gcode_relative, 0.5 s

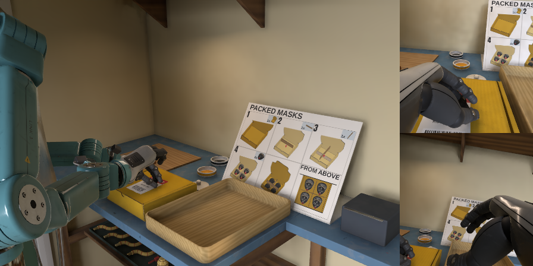R 350 -183 193, 61 51 -62, 79 -26 56, 50, tips 15 14 124, 23 79 125, 7 79 125. L 468 -45 71, 33 -63 -70, -91 -40 -6, 2, tips 15 -36 125, 24 -57 126, 6 -49 121. Base. Camera -196 -977 571, 65 70 -29, 73 -69 -3

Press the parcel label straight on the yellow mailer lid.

T1 G91 G1 X-0.3 Y0.0 Z-0.3 A-0.1 B0.1 C-0.1 S49.7
T2 G91 G1 X14.6 Y45.8 Z0.6 A0.0 B0.0 C0.0 S8.0
T2 M100 (middle) 1.2 -8.0 2.4
